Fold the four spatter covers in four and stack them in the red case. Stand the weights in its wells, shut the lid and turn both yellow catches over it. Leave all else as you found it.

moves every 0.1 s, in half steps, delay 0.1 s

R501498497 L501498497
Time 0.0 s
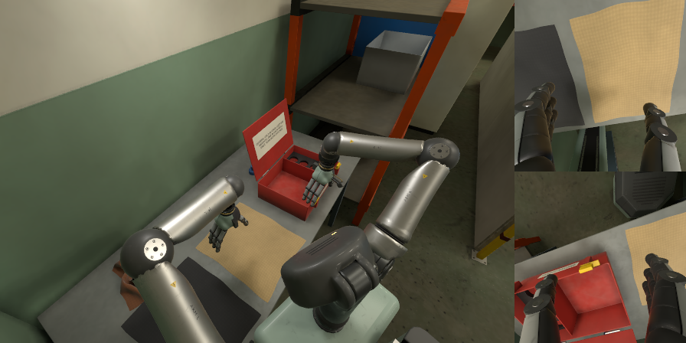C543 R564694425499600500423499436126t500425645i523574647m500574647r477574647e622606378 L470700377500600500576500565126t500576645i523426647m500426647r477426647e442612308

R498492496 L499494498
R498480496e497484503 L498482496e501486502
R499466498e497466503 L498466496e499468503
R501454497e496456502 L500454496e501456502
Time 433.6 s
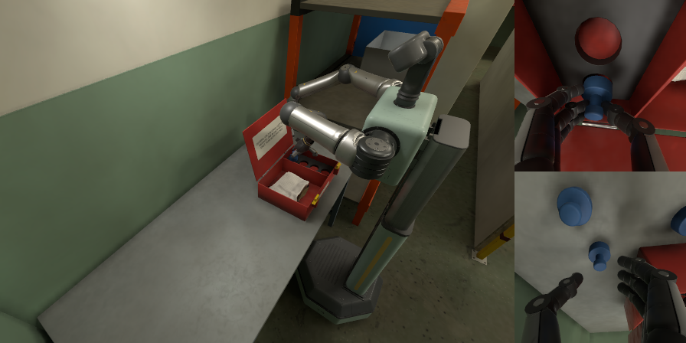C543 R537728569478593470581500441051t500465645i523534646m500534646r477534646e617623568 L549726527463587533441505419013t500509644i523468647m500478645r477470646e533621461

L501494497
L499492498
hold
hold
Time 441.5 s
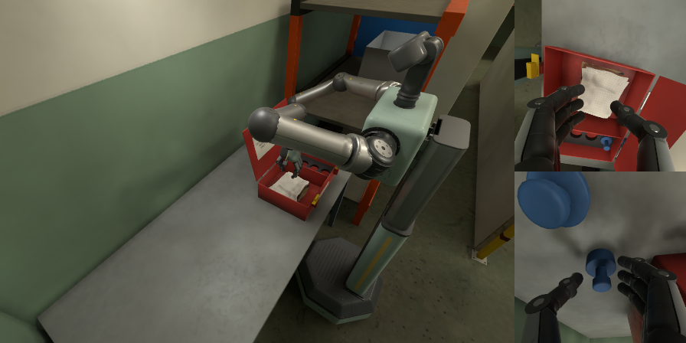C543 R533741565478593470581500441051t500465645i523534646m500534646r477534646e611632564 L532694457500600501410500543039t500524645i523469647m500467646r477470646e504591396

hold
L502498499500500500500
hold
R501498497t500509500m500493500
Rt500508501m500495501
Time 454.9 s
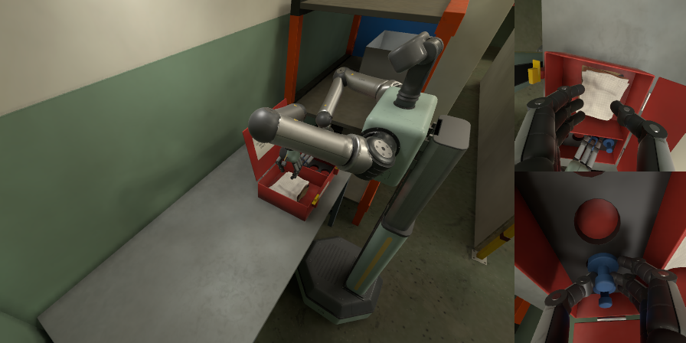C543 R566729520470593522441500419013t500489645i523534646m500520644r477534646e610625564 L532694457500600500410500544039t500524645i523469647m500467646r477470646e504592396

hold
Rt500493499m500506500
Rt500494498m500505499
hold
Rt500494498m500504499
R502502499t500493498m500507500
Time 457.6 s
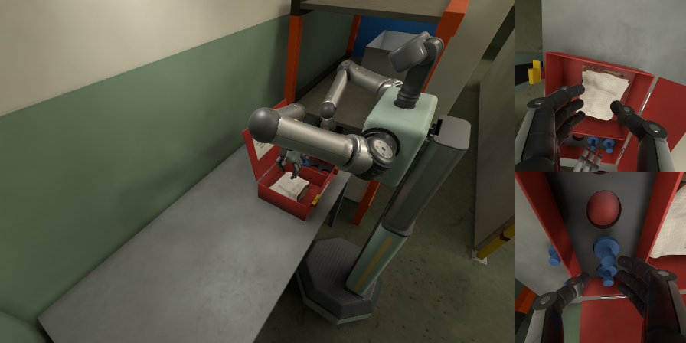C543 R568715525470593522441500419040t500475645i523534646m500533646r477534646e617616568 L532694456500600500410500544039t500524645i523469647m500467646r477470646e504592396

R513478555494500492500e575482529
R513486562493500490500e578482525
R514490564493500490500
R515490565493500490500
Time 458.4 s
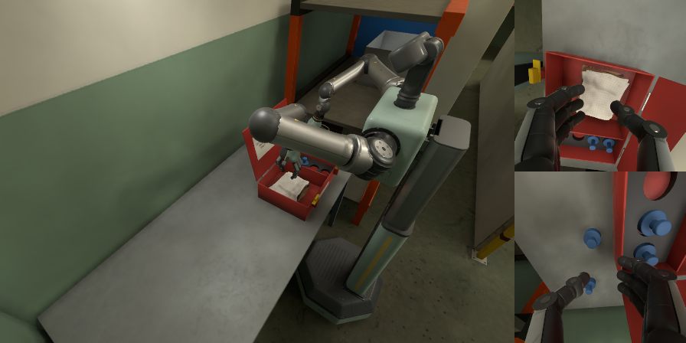C543 R572711552482598512441499420040t500475645i523534646m500533646r477534646e645612575 L532694457500600500410500544039t500524645i523469647m500467646r477470646e504592396

R480504561499500498500e497498499
R475506559
R470504556
R468508553
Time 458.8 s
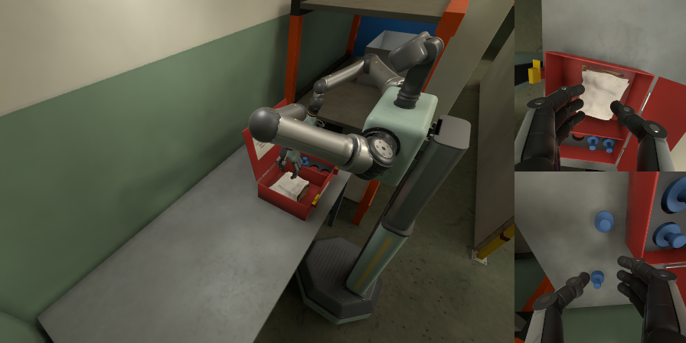C543 R567712566483598512441500419040t500475645i523534646m500533646r477534646e644613575 L532694457500600500410500544039t500524645i523469647m500467646r477470646e504592396

R465510550
R460514543
R452518540
R450520536e448506490
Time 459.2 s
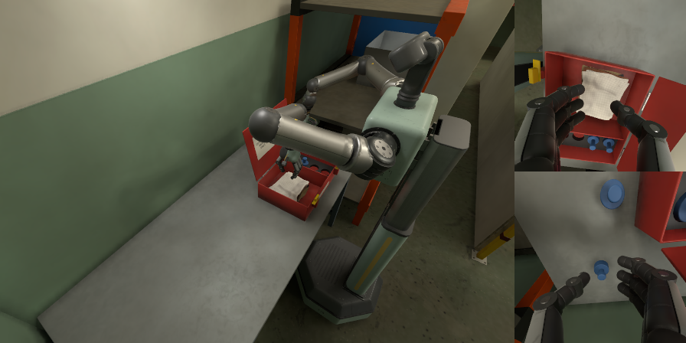C543 R558716577483598512441499419040t500475645i523534646m500533646r477534646e637615574 L532694457500600500410500544039t500524645i523469647m500467646r477470646e504592396

R450522536
R453524533
R460532528
R470540521
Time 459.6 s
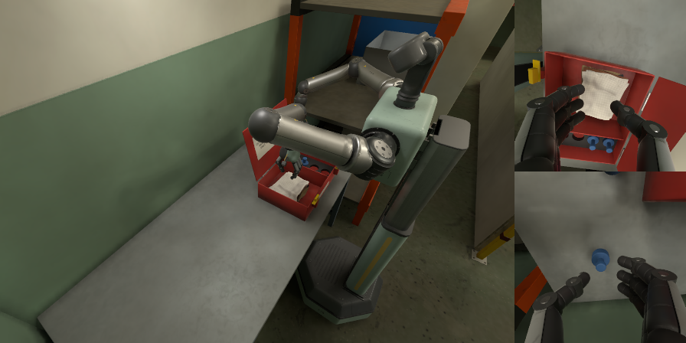C543 R547722585483598512441500419040t500475645i523534646m500533646r477534646e626618572 L532694457500600500410500544039t500524645i523469647m500467646r477470646e504592396

R478544514
R484538509
R489528505500500500500
R497514503
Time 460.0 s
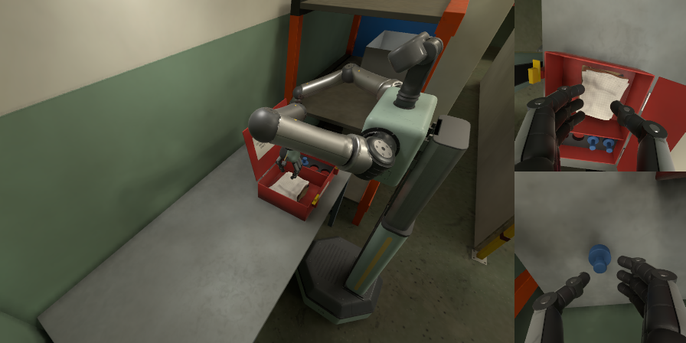C543 R543731587484598512441500419040t500475645i523534646m500533646r477534646e620623569 L532694457500600500410500544039t500524645i523469647m500467646r477470646e504592396

hold
hold
R503498497
hold
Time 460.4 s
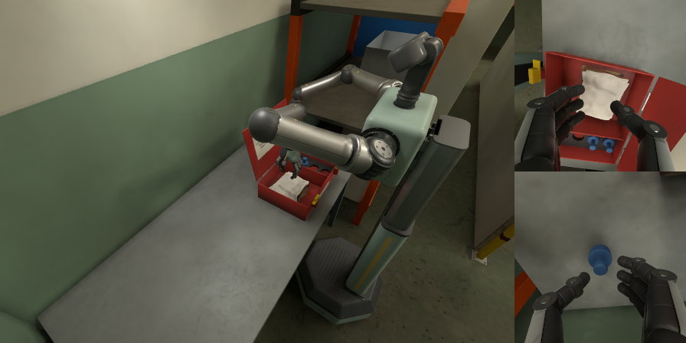C543 R543731588483598512441500419040t500475645i523534646m500533646r477534646e620624569 L532694457500600500410500544039t500524645i523469647m500467646r477470646e504592396

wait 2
R502500499
R500502500
R500504500
R501506502
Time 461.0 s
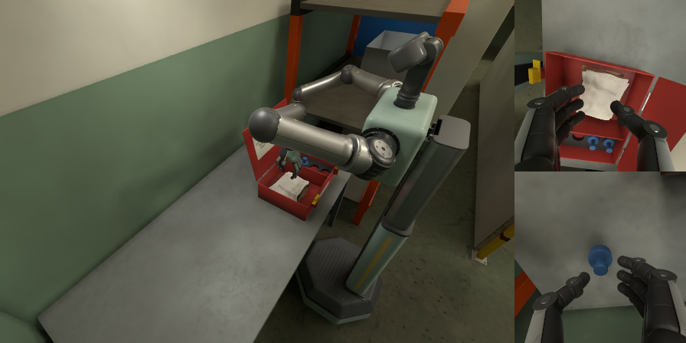C543 R543732588483598512441500419040t500475645i523534646m500533646r477534646e620624569 L532694457500600500410500544039t500524645i523469647m500467646r477470646e504592396

R501508502
R499508503
R499508503
R501508502
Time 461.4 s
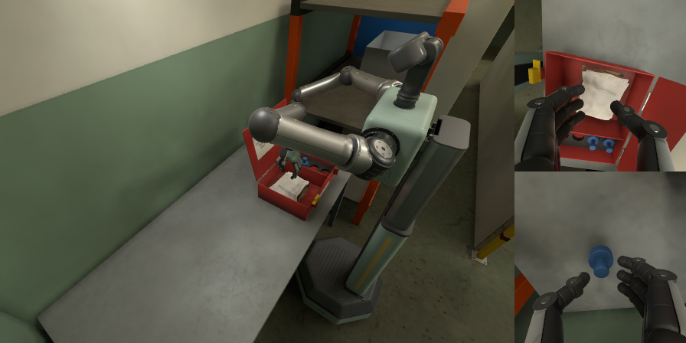C543 R543734589483598512441500419040t500475645i523534646m500533646r477534646e619626569 L532694457500600500410500544039t500524645i523469647m500467646r477470646e504592396

R502510499
R502510499
R501510497
R499508498
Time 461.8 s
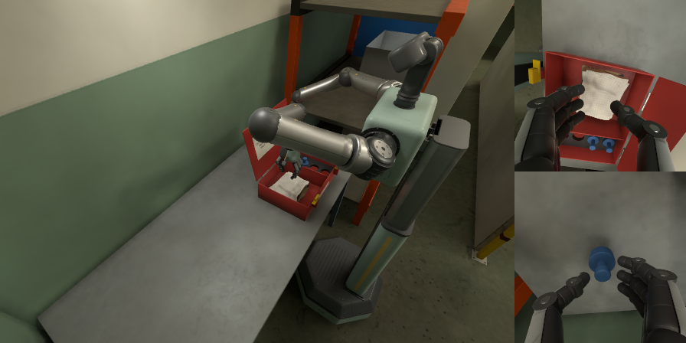C543 R543737589483598512441500419040t500475645i523534646m500533646r477534646e618628568 L532694457500600500410500544039t500524645i523469647m500467646r477470646e504592396

R501508497
R502508499
R502508499
R502510499
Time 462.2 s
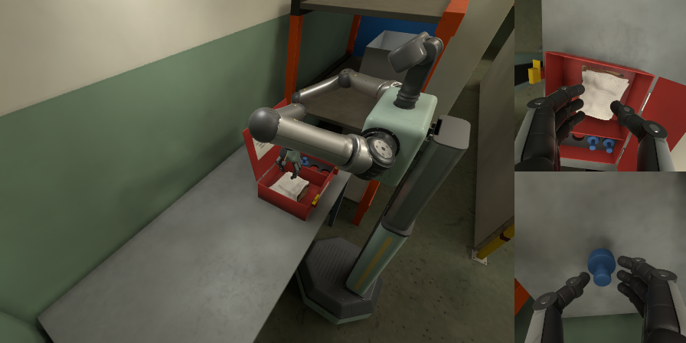C543 R543739589483598512441500419040t500475645i523534646m500533646r477534646e618629568 L532694457500600500410500544039t500524645i523469647m500467646r477470646e504592396

R501510497
R501506497
R501502497
hold
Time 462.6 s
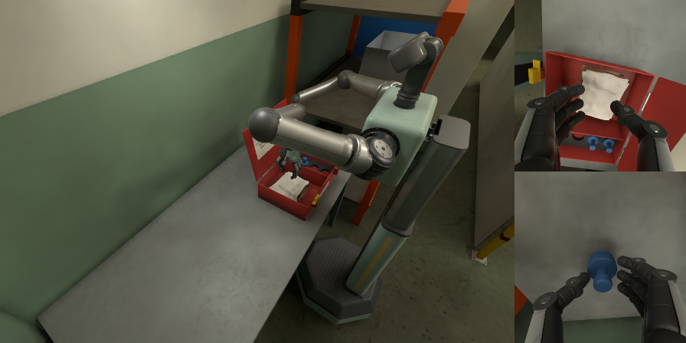C543 R543741589483598512441500419040t500475645i523534646m500533646r477534646e617630567 L532694457500600500410500544039t500524645i523469647m500467646r477470646e504592396

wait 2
R502498499
Rt500505500m500494500
Rt500512498m500496501
Rt500513497m500490498
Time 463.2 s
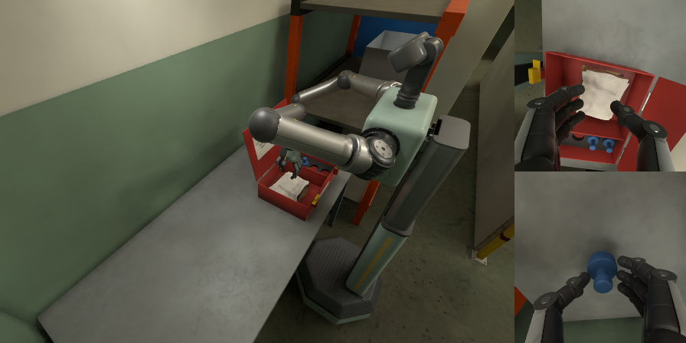C543 R543741589483598512441500419033t500479645i523534646m500530646r477534646e617630567 L532694457500600500410500544039t500524645i523469647m500467646r477470646e504592396

Rt500513497m500490498
Rt500513496m500490498
R501498497t500512497m500490497
Rt500511497m500490497
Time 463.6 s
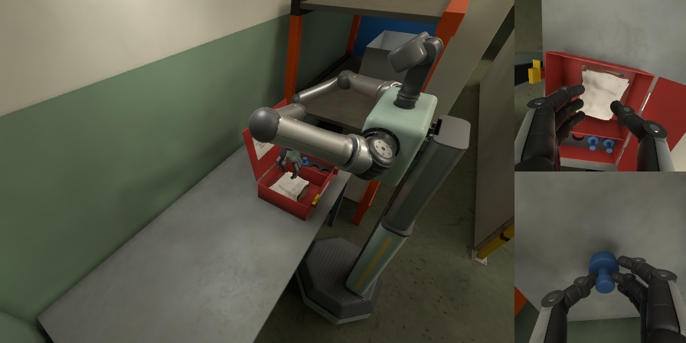C543 R543742589483598512441500419015t500490642i523534646m500522645r477534646e617630567 L532694457500600500410500544039t500524645i523469647m500467646r477470646e504592396

Rt500511497
Rt500511497
Rt500511496
hold
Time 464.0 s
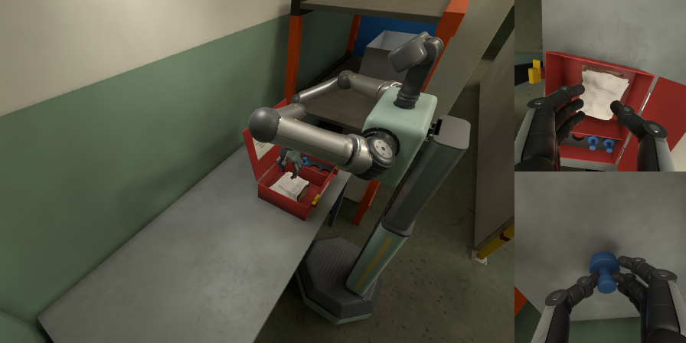C543 R543742589483598512441500419013t500493643i523534646m500523645r477534646e617630567 L532694457500600500410500544039t500524645i523469647m500467646r477470646e504592396

hold
R501496497
R501494497
R501492497
R501488497
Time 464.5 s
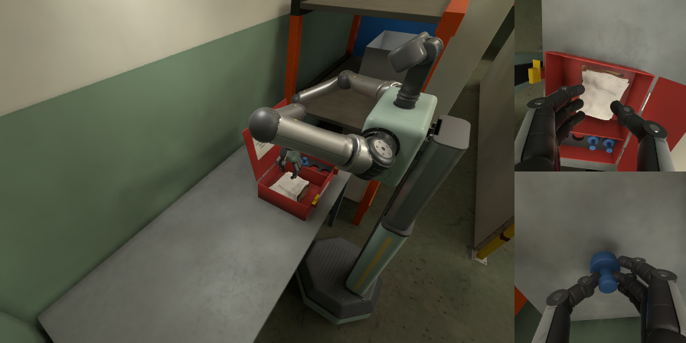C543 R543741589483598512441500419013t500493643i523534646m500524645r477534646e617630567 L532694457500600500410500544039t500524645i523469647m500467646r477470646e504592396

R501484497
R501482497e495486498
R502484499
R502484499
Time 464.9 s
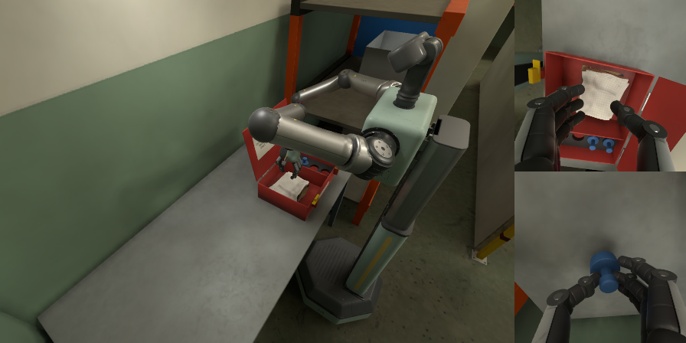C543 R543739589483598512441500419013t500494643i523534646m500524646r477534646e617628568 L532694457500600500410500544039t500524645i523469647m500467646r477470646e504591396

R502486499
R501488497
hold
hold
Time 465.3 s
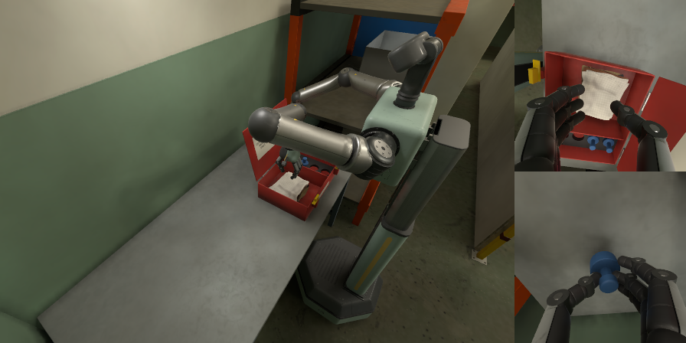C543 R543738589483598512441500419013t500494643i523534646m500524646r477534646e618627568 L532694457500600500410500544039t500524645i523469647m500467646r477470646e504592396

hold
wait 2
R505484496
R507470495501498502500
R508456494
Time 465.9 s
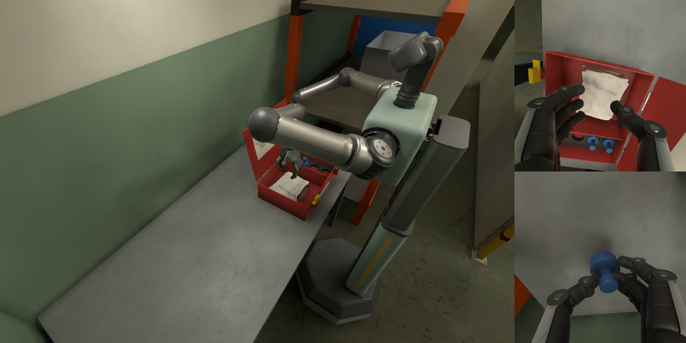C543 R543736589483598512441500419013t500494643i523534646m500524646r477534646e619625569 L532694457500600500410500544039t500524645i523469647m500467646r477470646e504591396

R513450490
R517446484
R523448477
R529452472
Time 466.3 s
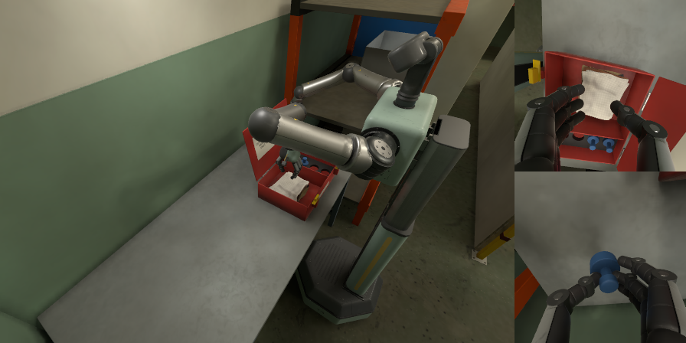C543 R546726587482598512441500419013t500494643i523534646m500524646r477534646e625620571 L532694457500600500410500544039t500524645i523469647m500467646r477470646e504592396

R537454469
R540458466
R537460465e531474506
R537460465
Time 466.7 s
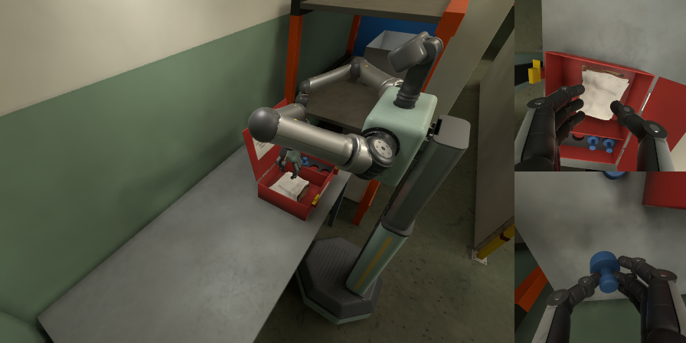C543 R553718580482598512441500419013t500494643i523534646m500524646r477534646e634614574 L532694457500600500410500544039t500524645i523469647m500467646r477470646e504592396

R536464463
R536472456
R532478452
R529484446
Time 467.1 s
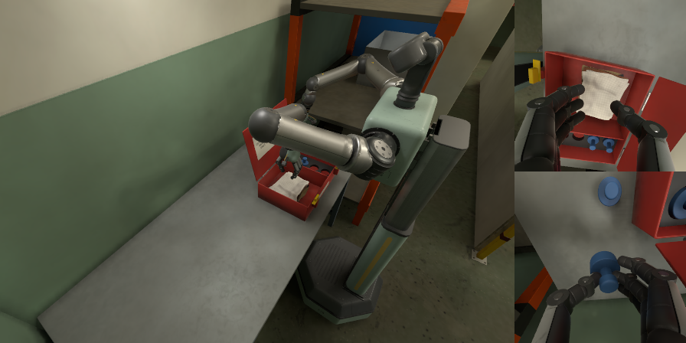C543 R561711572483598512441500419013t500494643i523534646m500524646r477534646e641612575 L532694457500600500410500544039t500524645i523469647m500467646r477470646e504592396

R528488443
R528490443
R528490443
R526490443e495490498
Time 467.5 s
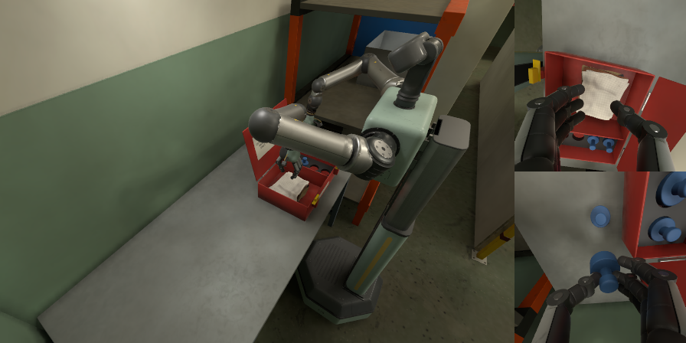C543 R567710560483598512441500419013t500494643i523534646m500524646r477534646e643612575 L532694457500600500410500544039t500524645i523469647m500467646r477470646e504592396

R525492441
R522494440499506503500
R520494439498512505500
R517496438498514505500
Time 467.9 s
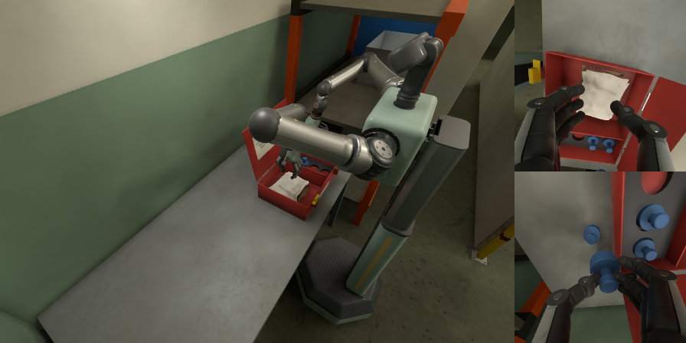C543 R571709549482598512440499420013t500494643i523534646m500524646r477534646e642611575 L532694457500600500410500544039t500524645i523469647m500467646r477470646e504592396

R517498438497514503500
R517498438496514506500
R515496439496516506500
R516498436496516506500
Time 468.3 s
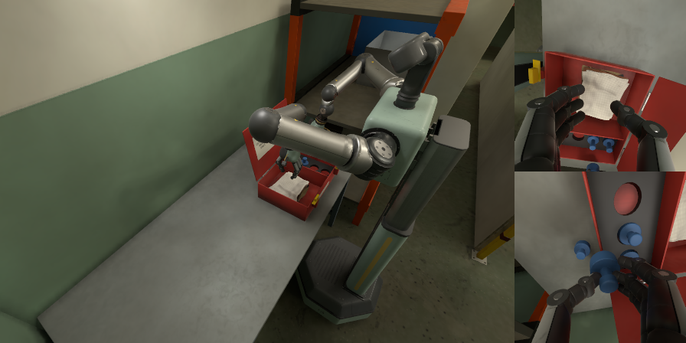C543 R574709534479597512430494428013t500494643i523534646m500524646r477534646e635612573 L532694457500600500410500544039t500524645i523469647m500467646r477470646e504592396

R517498438496514506500
R517502443498516505500e448498485
R517506449497518503500e438486476
R518514455498520501500e431484471
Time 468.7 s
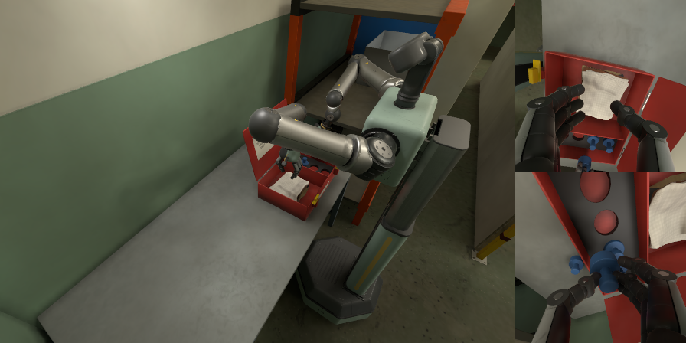C543 R578710521477596513423490438013t500494643i523534646m500524646r477534646e623611570 L532694457500600500410500544039t500524645i523469647m500467646r477470646e504592396

R518518460498524501500e429496465
R516520465498526501500e436508466
R515524470500524500500e438506466
R514528477500518500500e443502463
